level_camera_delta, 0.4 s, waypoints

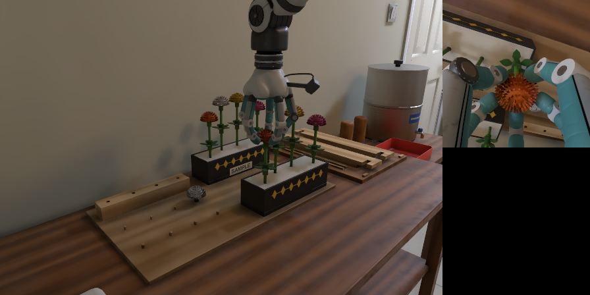R 98 243 738, 0 100 0, -100 0 -6, 42, tips 0 -28 146, 27 -9 146, 18 24 147, -17 23 146, -27 -8 146. Base. Camera 441, -1 34 94, 100 2 0

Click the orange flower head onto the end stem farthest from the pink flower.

R500501500500500500508t500495500i505498500m503504500r497504500l495498500 B500500500
